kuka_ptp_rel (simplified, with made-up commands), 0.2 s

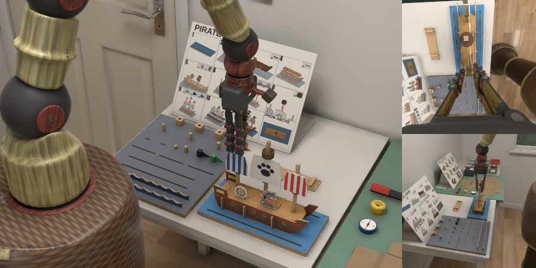R joints 10 20 32 102 -1 25 -111, 523 -85 204, 0 -1 -100, -98 -21 0, 23. Torso joints 410. Base. Camera -508 -922 1207, 59 55 -59, 67 -74 -2

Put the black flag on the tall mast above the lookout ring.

PTP_REL {A1 -0.23, A2 -1.25, A3 -0.57, A4 0.52, A5 0.03, A6 1.29, A7 0.20}
